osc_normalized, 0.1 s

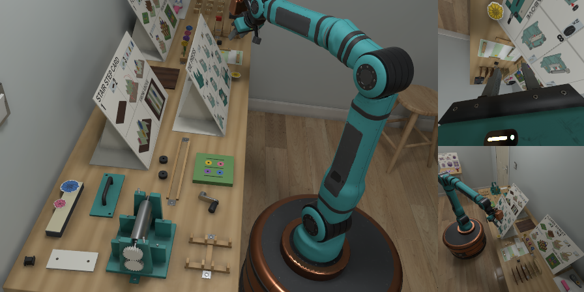R 204 -675 1006, 17 -59 -79, 96 27 1, 43. Camera 801 752 1783, -28 -69 -66, -95 30 9

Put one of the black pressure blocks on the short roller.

[-0.072, -0.137, -0.012, 0.001, 0.001, -0.103, 0.21]
